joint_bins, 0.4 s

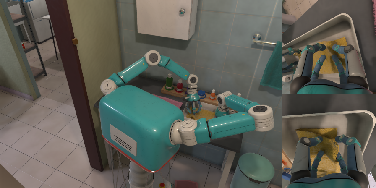R joints 99 74 -98 118 91 -64 -82, 457 -275 37, 17 4 -99, -81 57 -12, 46, tips 0 -30 123, 30 0 123, 0 30 123, -30 0 123. L joints 125 13 -121 73 -8 51 166, 418 -107 55, -27 -35 -90, -60 79 -13, 29, tips 0 21 123, 21 0 123, 0 -21 123, -21 0 123. Torso joints 322. Base. Camera -617 -611 1020, 59 55 -59, 67 -75 -3

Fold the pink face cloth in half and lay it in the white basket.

143 89 141 111 148 107 147 77 128 133 127 122 128 126 128 123 126 134 128 126 153 152 132 154 126 144 124 83 128 133 129 133 128 128 128 122 129 123 128 128 128 128 128 128
